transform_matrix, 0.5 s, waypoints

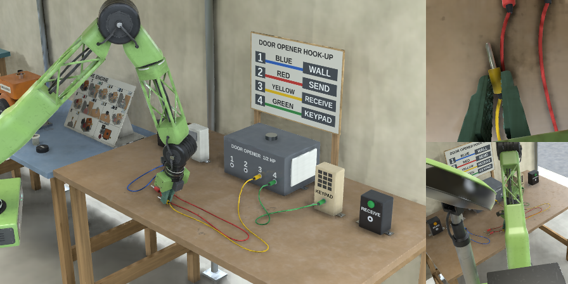R 670 23 804, -19 33 -93, 87 49 0, 12. Base. Camera 386 -2067 1880, 20 90 -38, 98 -22 -2
matrix: -0.453 0.872 -0.185 0.670 0.808 0.490 0.328 0.023 0.376 -0.001 -0.926 0.804; gripper: 0.012
base: 0.000 0.000 0.000

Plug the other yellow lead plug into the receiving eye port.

matrix: -0.198 0.977 -0.076 0.720 0.916 0.212 0.340 -0.005 0.349 -0.003 -0.937 0.856; gripper: 0.000
